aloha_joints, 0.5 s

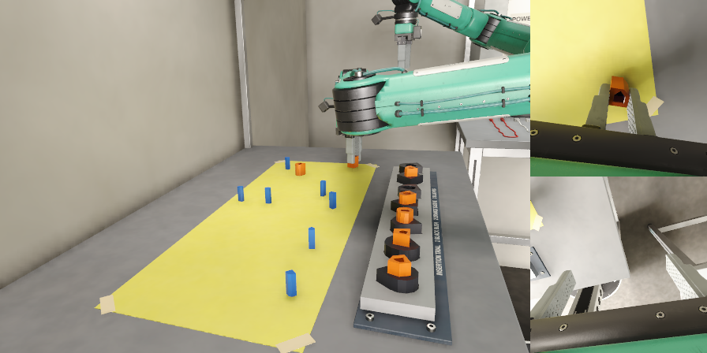R joints 115 65 -88 113 -71 108 -129, 480 -346 266, 0 0 -100, 0 -100 0, 110. L joints 83 6 -86 84 82 -92 59, 571 -86 30, -1 0 -100, -32 -95 0, 21. Torso joints 569. Base. Camera 309 1012 326, 43 -86 -29, -90 -43 -5
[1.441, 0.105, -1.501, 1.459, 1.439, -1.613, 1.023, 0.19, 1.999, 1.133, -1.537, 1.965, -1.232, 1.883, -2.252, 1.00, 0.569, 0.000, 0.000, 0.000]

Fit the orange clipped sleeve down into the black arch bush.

[1.476, 0.245, -1.456, 1.836, 1.505, -1.679, 1.436, 0.00, 1.999, 1.132, -1.537, 1.965, -1.231, 1.884, -2.252, 1.00, 0.569, 0.000, 0.000, 0.000]
